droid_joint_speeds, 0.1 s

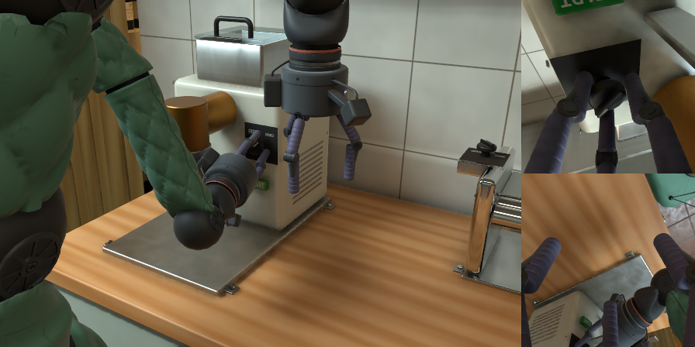R joints -2 9 15 107 -26 52 -72, 460 -220 261, 1 0 -100, -100 -1 -1, 85. L joints -20 53 43 76 27 -97 -3, 659 3 199, 96 21 19, -13 92 -36, 33. Torso joints 341. Camera -136 -524 538, 78 50 -38, 54 -84 -1

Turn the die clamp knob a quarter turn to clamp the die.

[0.00, 0.00, 0.00, 0.00, 0.00, 0.00, 0.00, 0.16, 0.00, 0.00, 0.00, 0.00, 0.00, 0.00, 0.00, 0.46, 0.000]
